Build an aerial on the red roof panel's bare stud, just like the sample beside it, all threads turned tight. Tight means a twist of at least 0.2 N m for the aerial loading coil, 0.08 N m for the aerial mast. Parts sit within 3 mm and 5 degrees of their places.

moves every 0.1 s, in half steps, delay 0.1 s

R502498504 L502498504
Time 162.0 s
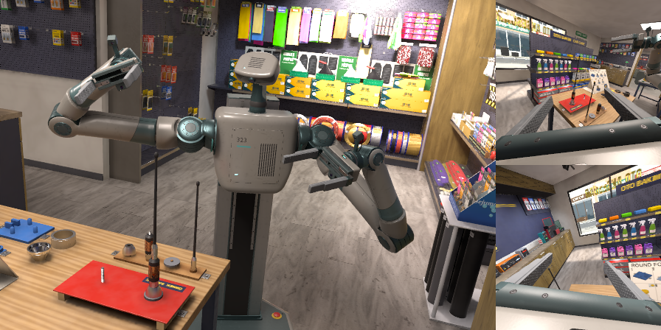C517 R409543522503520402409540506128e349585612 L541591531412512454453470583128e640655582

R502494504 L501494502
R502482504e500484500 L501484502e500486500
R502466504e500468500 L503468501e498470501
R502450504e501450502 L503450503e500454500
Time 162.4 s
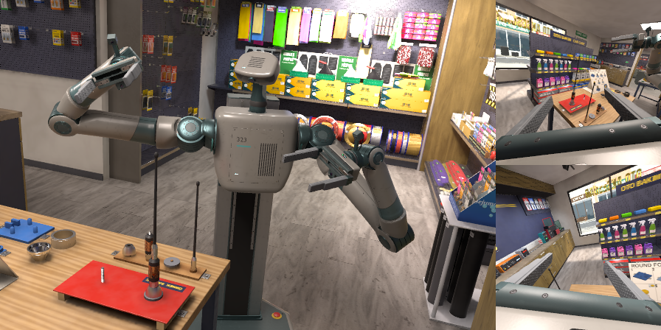C517 R409542522503520402409540506128e349584613 L541589531412512454453470583128e640654581

R503436503e500432515 L503436503e501442493
R503434503e501428517 L502434504e500438491
R502438504e500436509 L502440504e500442496
R502446504e500448500 L502448504e498450501
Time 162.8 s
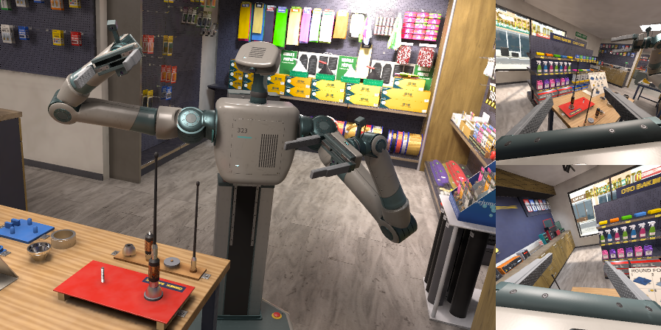C517 R409532522503521402409540506128e349573615 L541579531412512454453470583128e640645580

R501446502e500448500 L501448502e498450501
R501448502e499450498 L501448502e499450503
R502444504e499446498 L501444502e500448500
R502444504e500446500 L502444504e500448500
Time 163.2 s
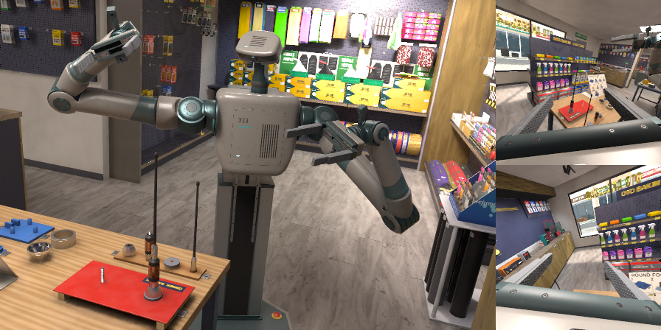C517 R409523522503521402409540506128e349564615 L541570531412512454453470583128e640636580

R503446503e500446500 L503446503e500448500
R502454504e500460491 L503456503e499456507
R502468504e501478482 L503470503e499470512
hold
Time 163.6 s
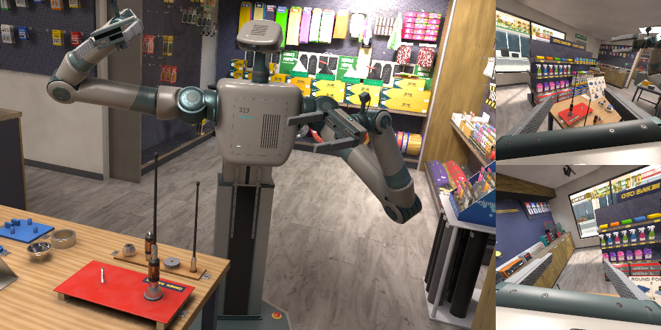C517 R409514522502521402409540506128e349555614 L541562531412512454453470583128e640627580

hold
hold
hold
hold
B499504500
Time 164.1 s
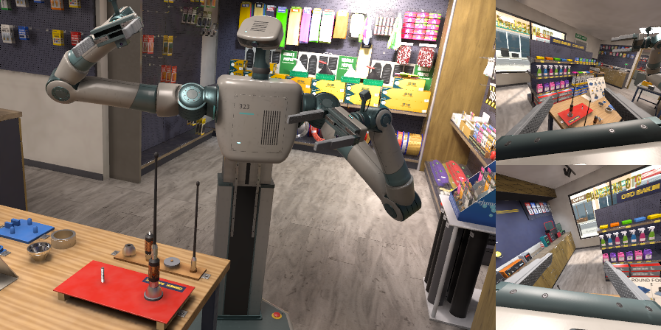C517 R409513522503521402409540506128e349555612 L541561531412512454453470583128e640625582

B495514500
B490528500
B485542500
R518490512 B482551500
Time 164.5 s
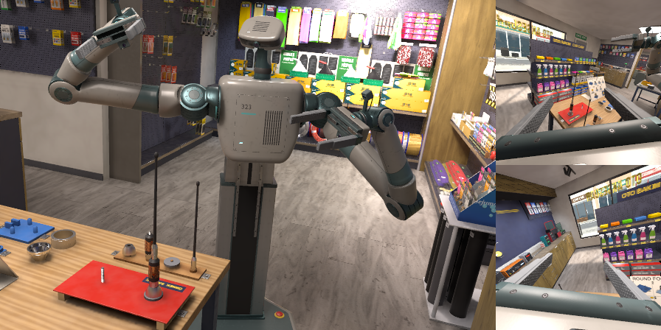C517 R413514524503521402409541506128e354554615 L544561533412513454453470583128e645625584

B480556500
B481555500
B483548500
B487537500
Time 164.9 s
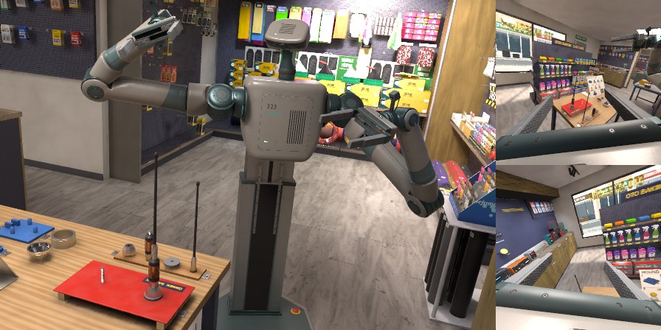C517 R437513535502520402408540506128e375554625 L569561545412512454453470583128e667625594

B492523500
hold
hold
hold
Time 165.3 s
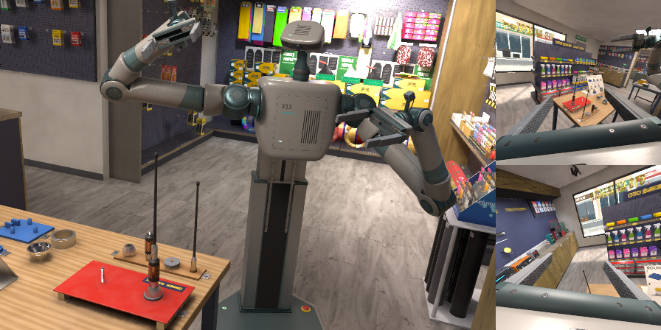C517 R448513540502520402409540506128e385555630 L579561549412512454453470583128e677625599

hold
hold
hold
hold
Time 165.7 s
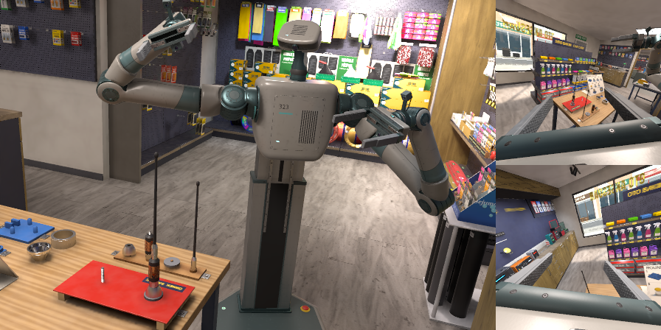C517 R445513539503521402409540506128e385555630 L577561548412512454453470583128e676625599

hold
hold
hold
hold
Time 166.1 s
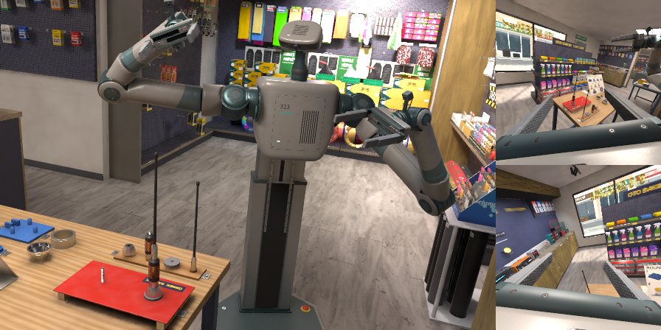C517 R446513539503521402409540506128e385554630 L577561549412512454453470583128e677625599

hold
R500522491503498503460
R496552476505496507460
R493590459508494509460
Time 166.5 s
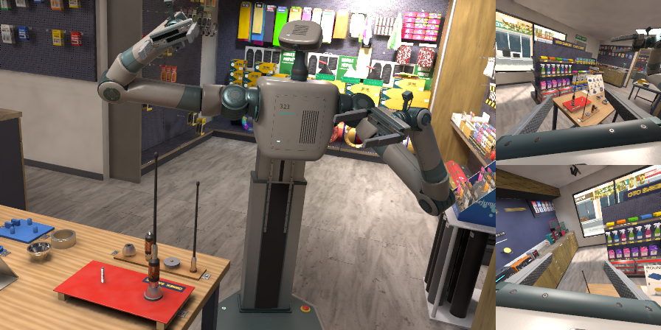C517 R446514539503521402409540506117e385555629 L577561549412512454453470583128e677625599

R491610449512494512473
R489624446515494513500
R488626448515492515500e533624455
R491628454515492515500
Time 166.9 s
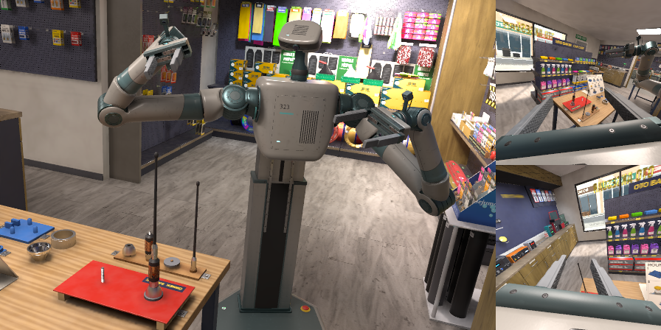C517 R444531530505527404406534505061e389576615 L577561548412512454453470583128e677625599

R493628455513494514500
R497632458513494514500
R500634461512494512500
R505634467514494511500
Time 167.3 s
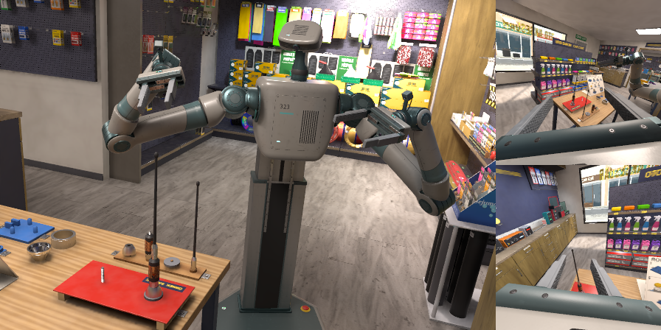C517 R443554522507535407403525502061e395597612 L577561549412512454453470583128e677625599

R510636474512494512500
R515636480512494512500
R520638485512494512500
R525636491512494512500
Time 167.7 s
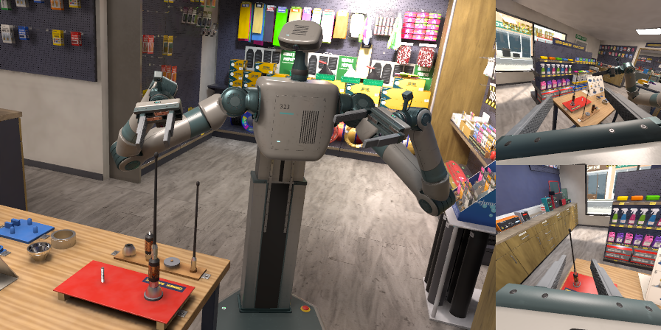C517 R444578516508543410402518500061e401614616 L577561549412512454453470583128e677625599

R529636496512494512500e530562544
R532634503512494512500
R534634509512494512500
R538634516512494512500
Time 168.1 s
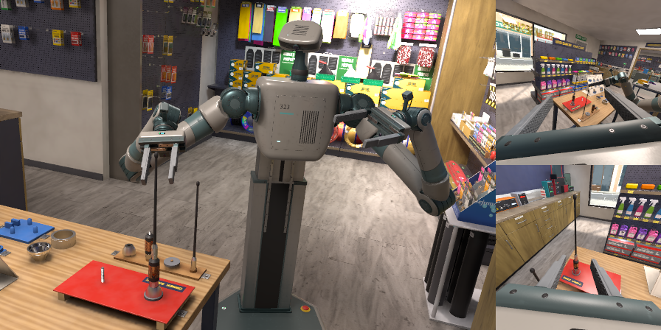C517 R448601515508549413401511497061e407626624 L577561549412512454453470583128e677625599

R541632524512492512500
R540630533512494512500
R536628541511494510500
R527626552510496509500e533542586
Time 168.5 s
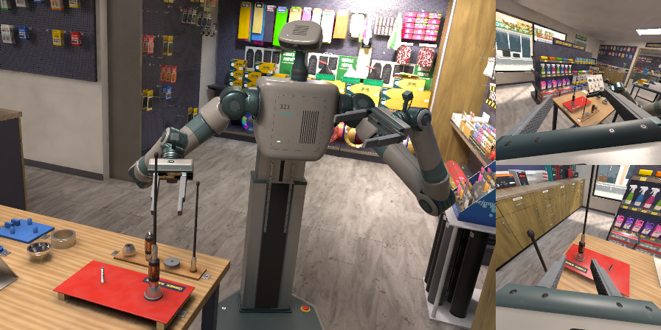C517 R455625518507556417400504494061e413636633 L577561549412512454453470583128e677625599

R518622562507496506500e534534603
R511614570e537526615
R505602570
R501576556
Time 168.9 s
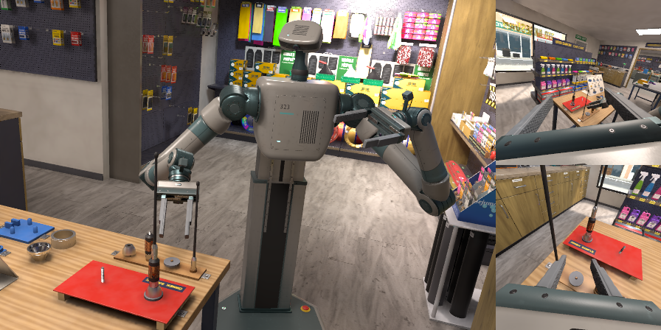C517 R458646527507560420400500492061e420642650 L578561549412512454453470583128e677625599

R500552539501500502500
R500526520
R501510508
hold
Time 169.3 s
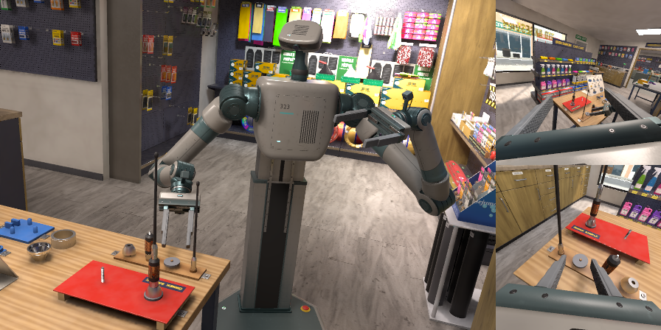C517 R458657535507560420400500492061e424644663 L578561549412512454453470583128e677625599

hold
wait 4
R500496504
hold
hold
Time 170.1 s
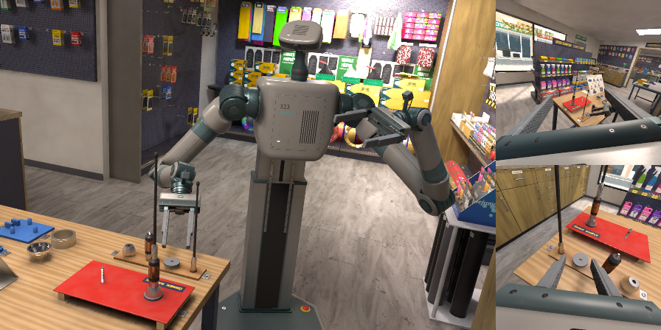C517 R459657535506560420400500492061e425644663 L578561549412512454453470583128e677625599

R501498502
hold
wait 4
R496512486
R492526471
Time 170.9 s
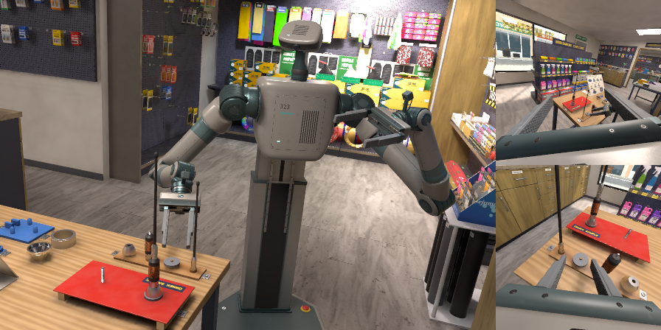C517 R459657535506560420400500492061e425644663 L578561549412512454453470583128e677625599

R491534460
R495530463
R499522472
R501514482
